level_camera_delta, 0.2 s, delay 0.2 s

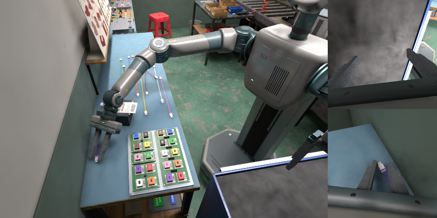R -295 692 420, -28 66 -70, -93 0 37, 32. L 367 446 181, 0 100 0, -47 0 88, 128. Base. Camera 1509, -1 70 72, 100 1 0

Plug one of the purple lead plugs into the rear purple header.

R499500501500500500474 L500500500500500500500 B500500500
